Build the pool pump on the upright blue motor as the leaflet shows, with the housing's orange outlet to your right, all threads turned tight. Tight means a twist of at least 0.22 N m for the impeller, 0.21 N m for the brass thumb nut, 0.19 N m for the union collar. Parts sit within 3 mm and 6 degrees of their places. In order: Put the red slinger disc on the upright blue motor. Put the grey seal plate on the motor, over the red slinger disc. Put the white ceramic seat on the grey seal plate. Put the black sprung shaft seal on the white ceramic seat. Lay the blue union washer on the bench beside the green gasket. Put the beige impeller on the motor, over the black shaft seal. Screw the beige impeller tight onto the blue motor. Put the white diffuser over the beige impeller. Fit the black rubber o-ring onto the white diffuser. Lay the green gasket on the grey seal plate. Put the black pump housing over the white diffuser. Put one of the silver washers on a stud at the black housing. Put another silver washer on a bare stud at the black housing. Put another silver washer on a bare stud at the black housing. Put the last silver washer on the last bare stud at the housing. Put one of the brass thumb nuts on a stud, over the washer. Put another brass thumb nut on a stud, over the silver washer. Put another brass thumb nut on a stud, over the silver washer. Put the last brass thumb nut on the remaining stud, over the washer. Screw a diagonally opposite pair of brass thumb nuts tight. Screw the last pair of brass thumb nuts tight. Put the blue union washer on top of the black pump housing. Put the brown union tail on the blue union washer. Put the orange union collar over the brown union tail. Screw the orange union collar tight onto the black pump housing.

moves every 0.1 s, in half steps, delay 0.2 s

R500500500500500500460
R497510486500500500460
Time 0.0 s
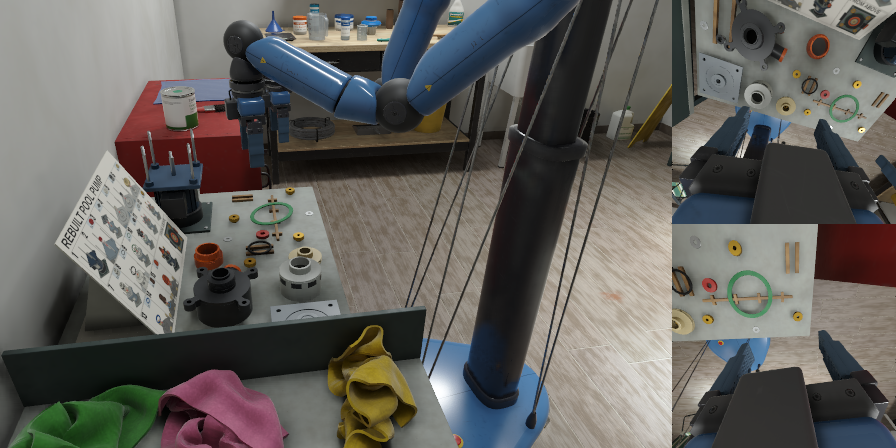C530 R460630600500600500469500595094e533593573 L456606504500600500469500595094e529570481

R494526468500500500460
R491542448500498500460
R488554431
R486562421
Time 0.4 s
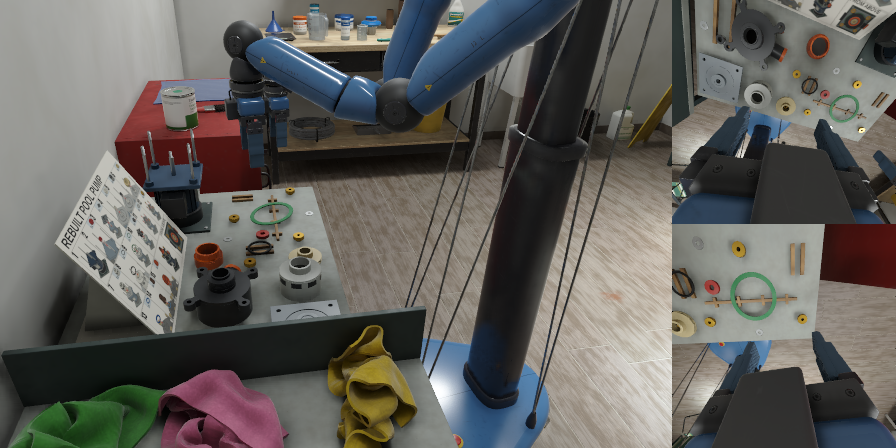C530 R459635593500600500469500595063e534593571 L456606504500600500469500595094e529570481

R486566417
R486568417500498502500
R486570417
R484568417498498500500
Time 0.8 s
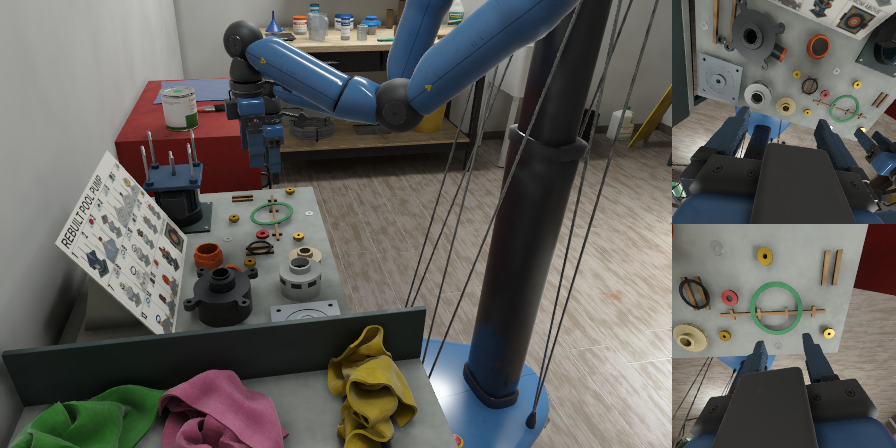C530 R456652573500600501468499595051e535594567 L456606504500600500469500595094e529570481

R484568415498498500500
R484566419
R486562427
R487552445
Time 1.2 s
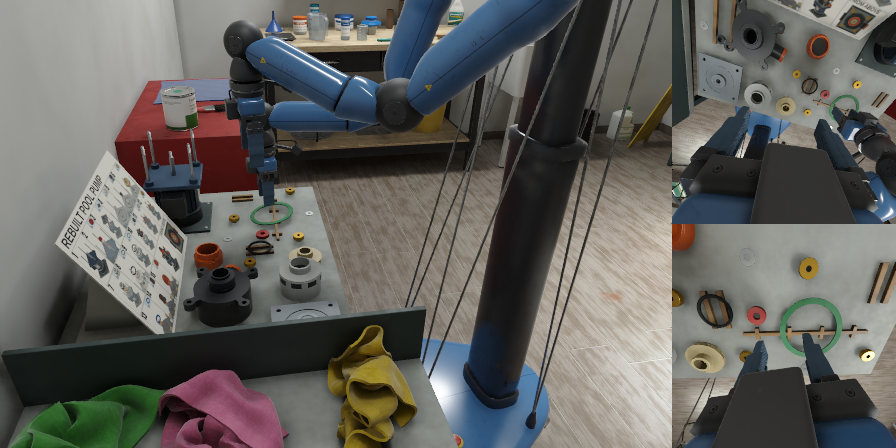C530 R453665557501600500467500594051e531593563 L456606504500600500469500595094e529570481

R492544464500498502500
R497528480
R500510492
hold
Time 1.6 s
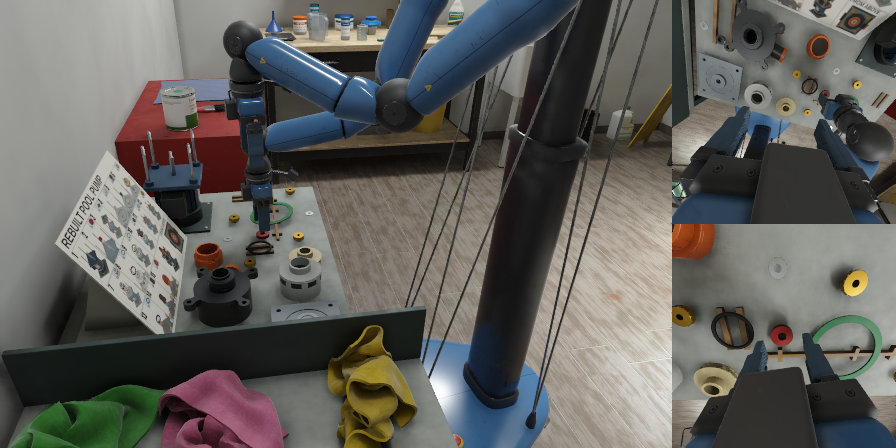C530 R451675548500600501466499594051e526591560 L456606504500600500469500595094e529570481

hold
hold
R500516500
R500532500
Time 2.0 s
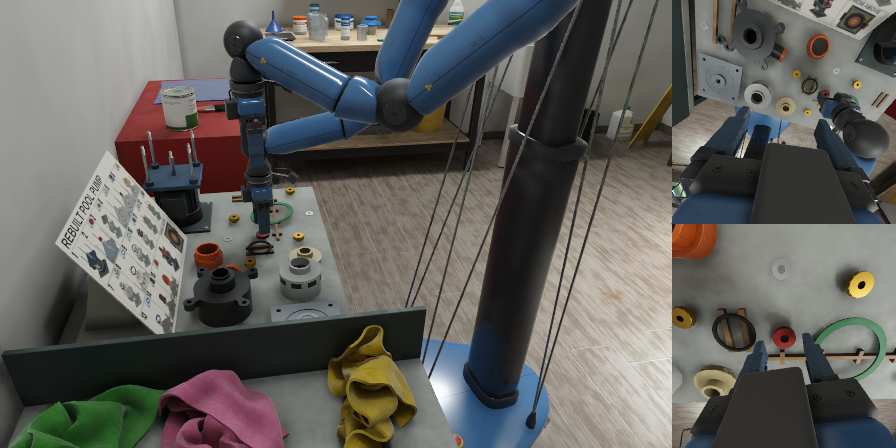C530 R451675548500600500466499594051e526591560 L456606504500600500469500595094e529570481

R500532500
R500526500
R500514500
hold
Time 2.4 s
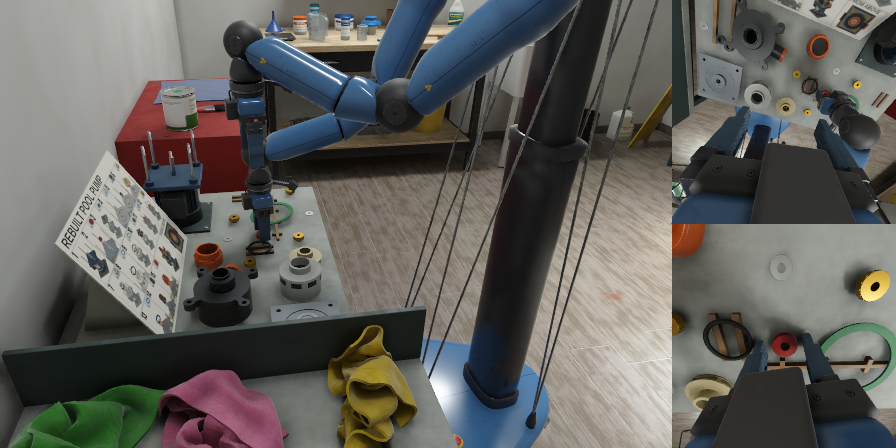C530 R451682548500600500466500594051e523590559 L456606504500600500469500595094e529570481

hold
hold
R502504502500500500470
hold
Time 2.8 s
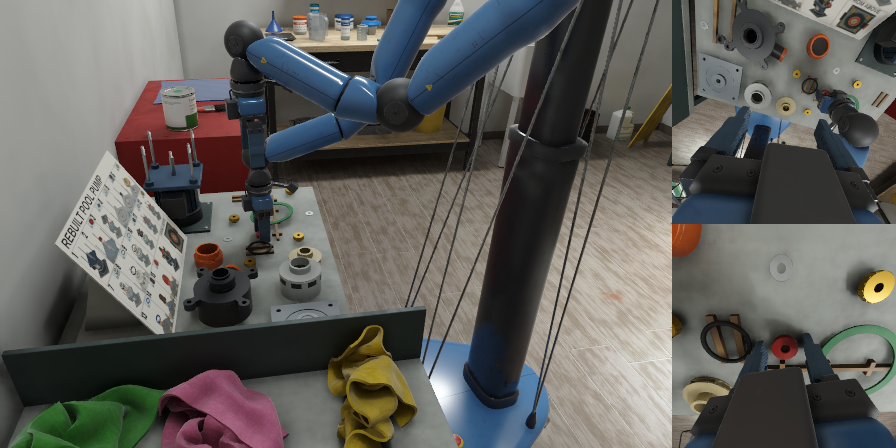C530 R451682548500600500466500594051e522590559 L456606504500600500469500595094e529570481

hold
R502504500
hold
hold
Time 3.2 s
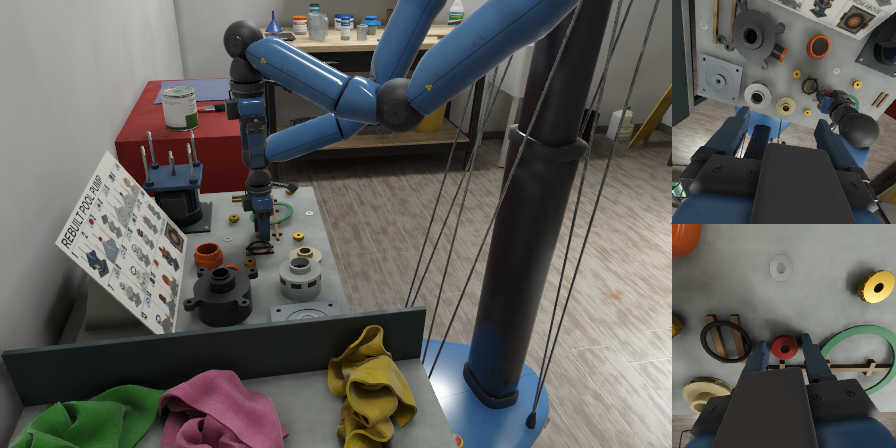C530 R451682547500600500466500594035e523590559 L456606504500600500469500595094e529570481

hold
hold
R505482522500496500500
R512458543500488500500
R520442569500482500500
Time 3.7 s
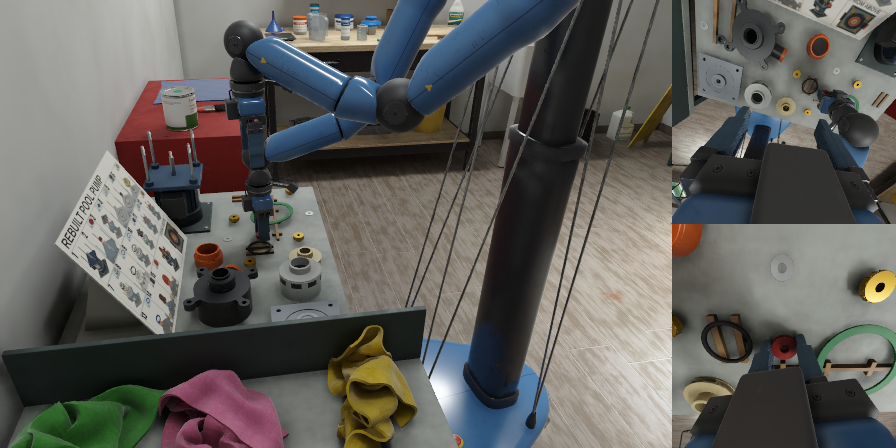C530 R451681549500600500465500594035e524590560 L456606504500600500469500595094e529570481

R527436589500478500500
R531434601500474498500
R531432605502472498500 L502498500
R530432607502472500500
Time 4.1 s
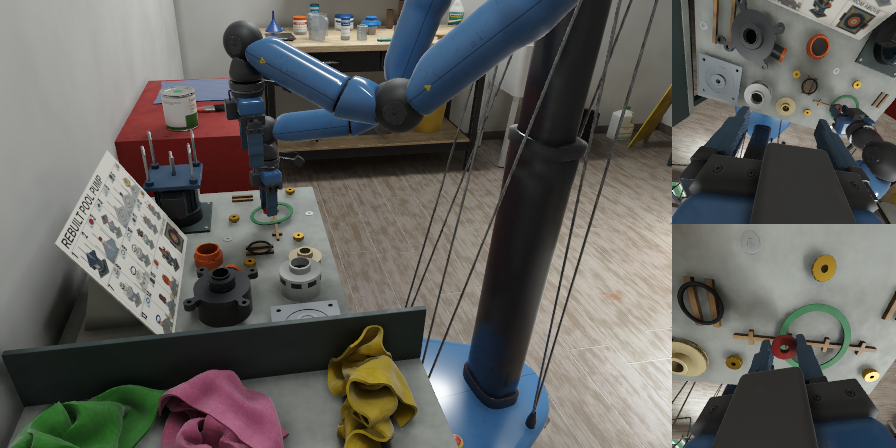C530 R456667567500600499450501587035e535594565 L456606504500600500469500595094e529570481

R529434605502472500500
R531434605502474498500
R532434607502474498500
R529434603500474500500
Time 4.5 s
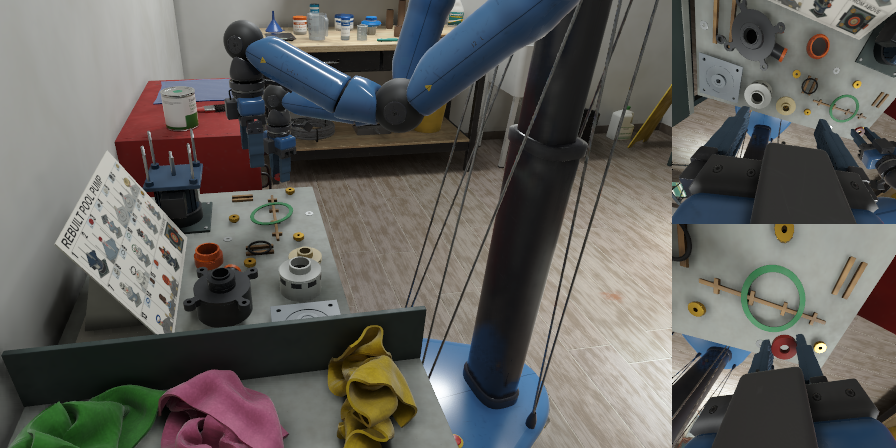C530 R463653590500600499433500575035e540595569 L456606504500600500469500595094e529570481

R527440595500476500500
R522452575502480498500
R517462555502484498500
R510480530
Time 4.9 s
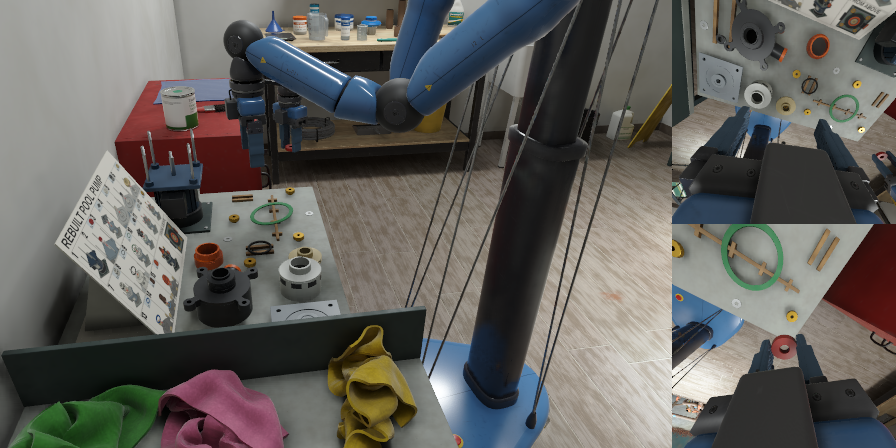C530 R468640610500600499421500562035e538594574 L456606504500600500469500595094e529570481

R503494510
hold
hold
B500500503
B502499511
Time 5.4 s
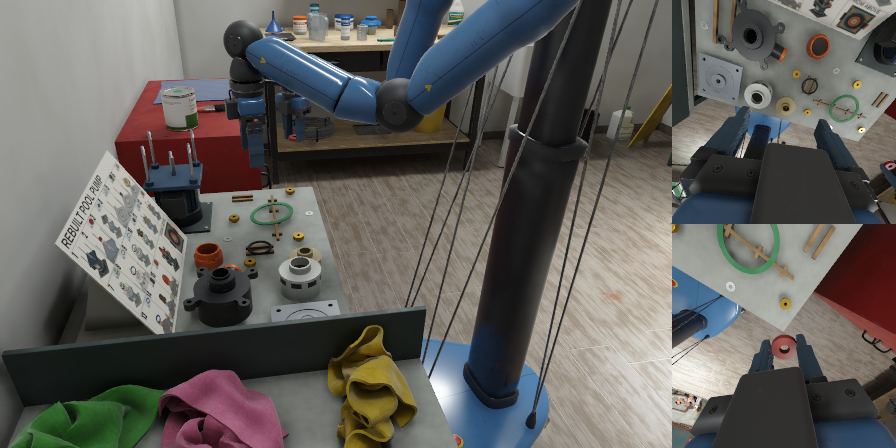C530 R470638614500600500419501559035e538594575 L456606504500600500469500595094e529570481

B504498523
B506497535
B507497546
B508496555
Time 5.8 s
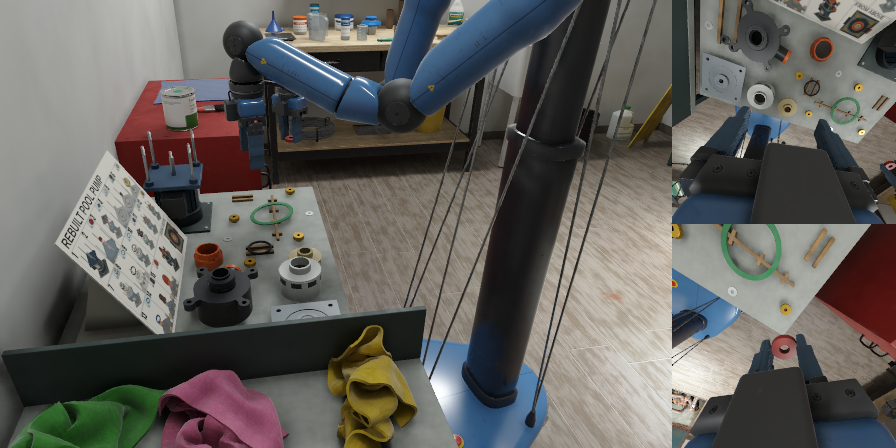C530 R464638608500600499416500555035e532594572 L456606498500600500465500594094e530570477

B510495562
B511495568
B511495573
B511495576
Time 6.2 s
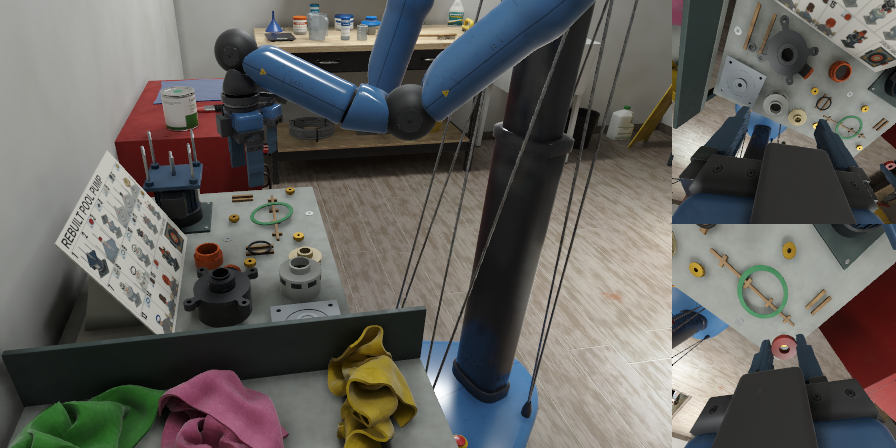C530 R446638585500600500408500539035e519594560 L457606474500600500449500586094e534570467

B512495575
B512495574
B511495570
B510495564
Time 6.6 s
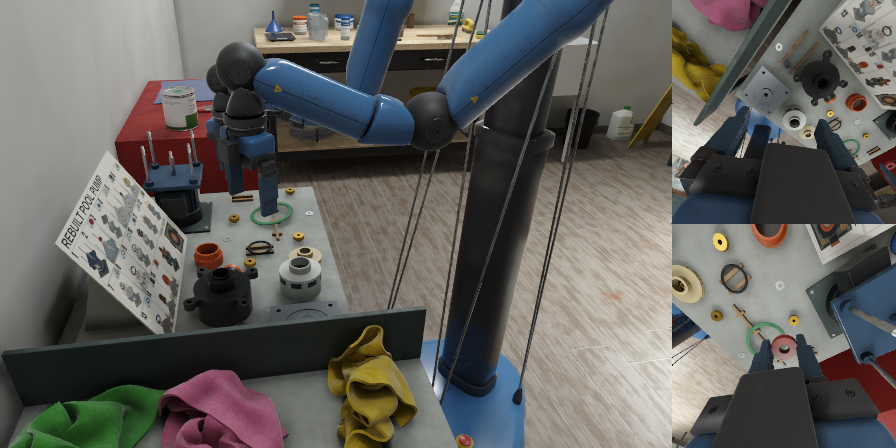C530 R429638550501600500401501517035e506594543 L465606445500600500430500572094e542570455

B509496556
B507497548
B506497538
B504498527
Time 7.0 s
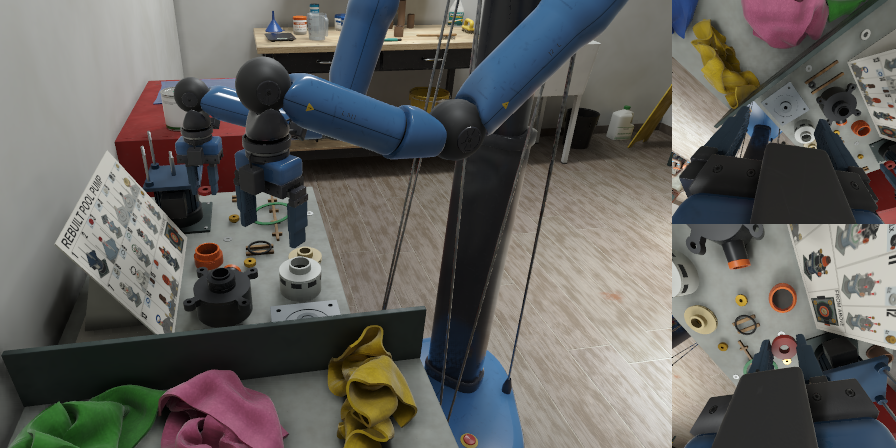C530 R421638518501600500400501498035e499594527 L477606422500600500418500557094e550570448

B502499515
hold
hold
hold
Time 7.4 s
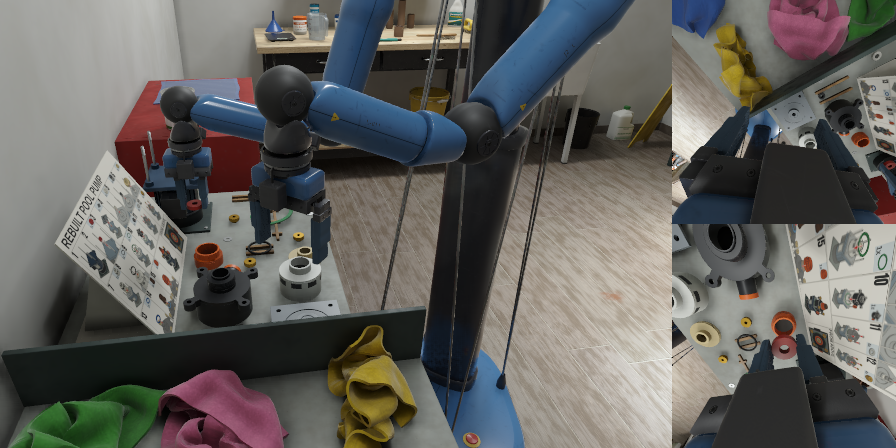C530 R420638506501600500400501491035e497594522 L483606415500600500414500551094e553570446

hold
hold
hold
R495478512500494500500
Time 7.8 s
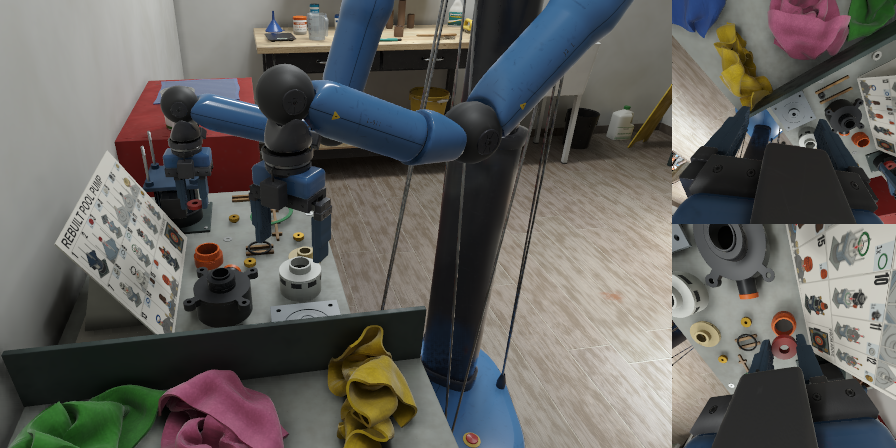C530 R420638507500600500400500491035e497594523 L482606415500600500414500551094e552570446

R486456531500488502500
R473448553500484508500
R462450574501480512500
R454454586501478512500
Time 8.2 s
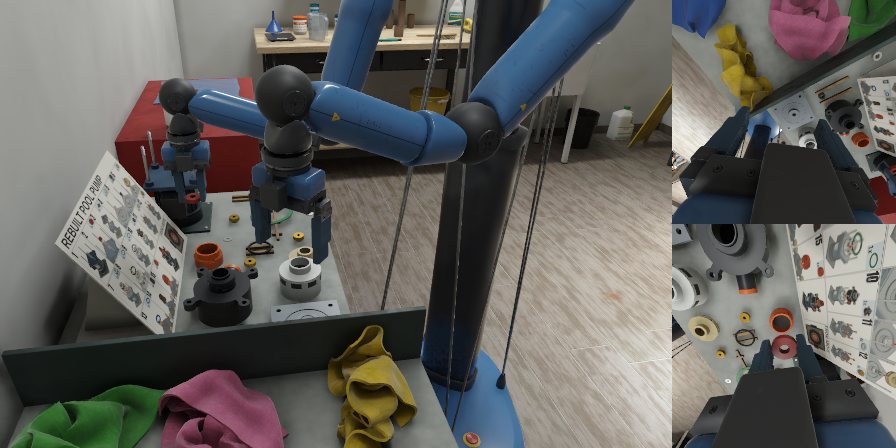C530 R418631511499600500401499485035e495593524 L482606415500600500414500551094e552570446

R451458593503478512500
R451462597506476508500
R453464597508476504500
R453466599506478502500
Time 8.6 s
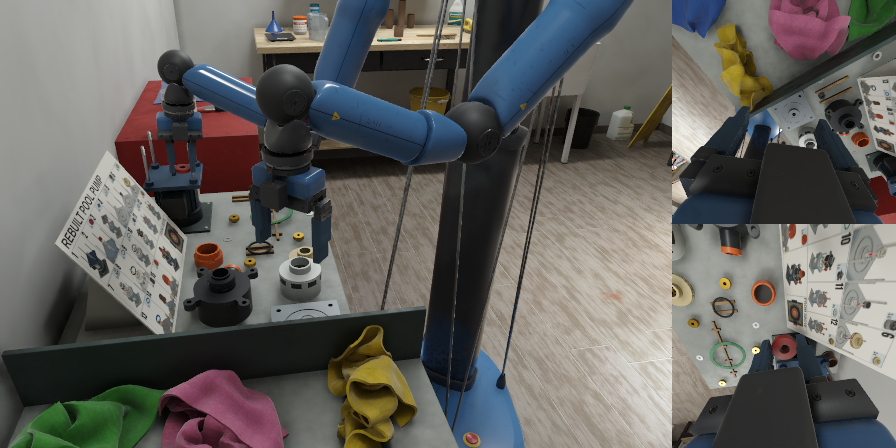C530 R408622531490600499406490468035e487591529 L482606415500600500414500551094e552570446

R453472599504478500500
R453484599504476492500
R457502596501476486500
R466530580499478486500
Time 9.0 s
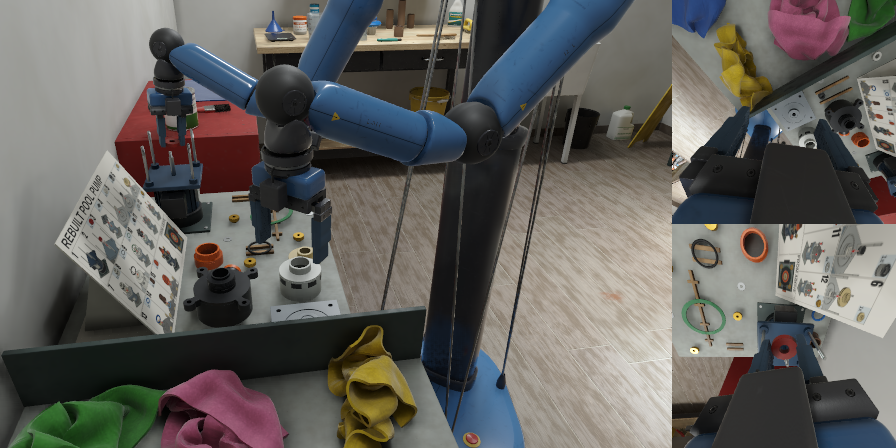C530 R397615553490600501413492452035e474584537 L482606415500600500414500551094e552570446

R475554557499482488500
R485554529500486494500
R496540508500490500500
R502524498
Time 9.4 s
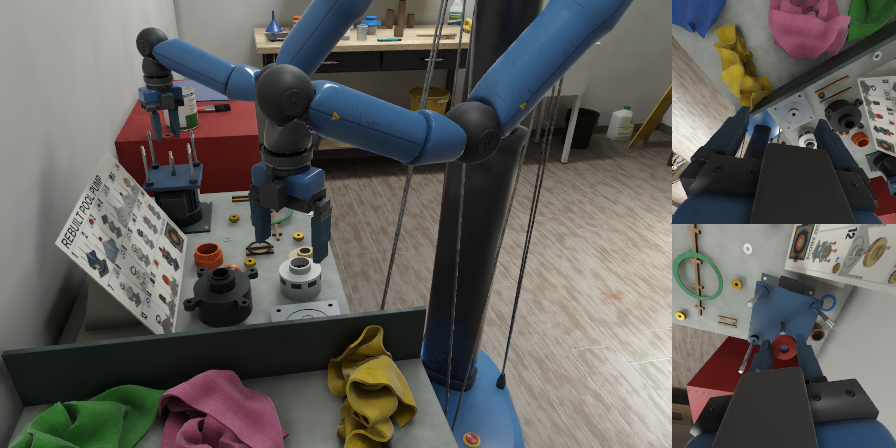C530 R390624569501600500422501438035e465577544 L482606415500600500414500551094e552570446

R502512498
R502508498
R500506500
hold
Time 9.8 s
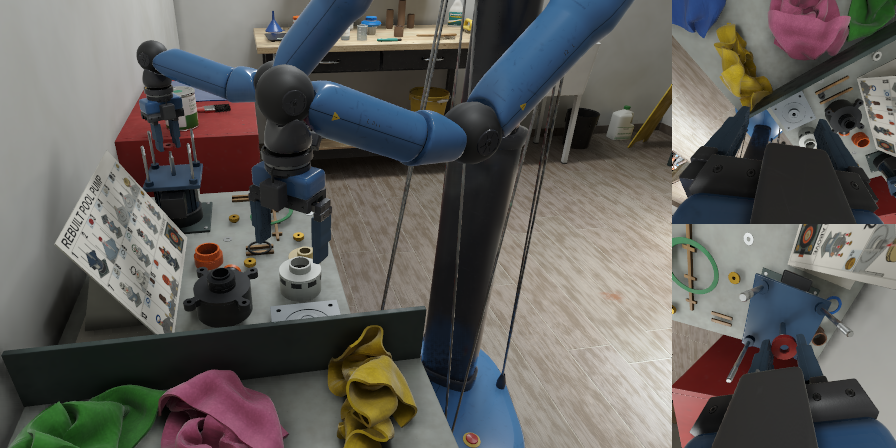C530 R390628569500600500423500436035e465577544 L483606415500600500414500551094e552570446

R500502500
hold
hold
R500498500
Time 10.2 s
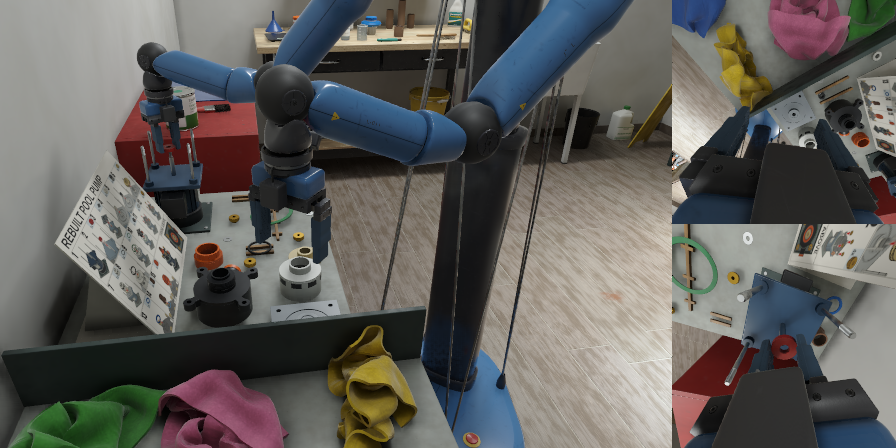C530 R390629569500600500423500436035e465577544 L482606415500600500414500551094e552570446

hold
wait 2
R502512502
R504524504
R504528504
